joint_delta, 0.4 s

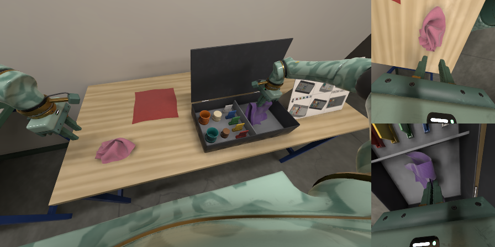R joints 94 59 -120 62 -96 73 -109, 492 -530 104, 0 -1 -100, 100 -3 0, 4. L joints 117 59 -124 109 -109 86 -70, 441 316 220, 0 0 -100, -100 3 0, 30. Torso joints 380. Base. Head -14 55. Camera 122 -17 605, 56 -14 -82, -24 -97 0

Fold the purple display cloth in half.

R643563447608444593524496 L501500500501500501500500 B500500500
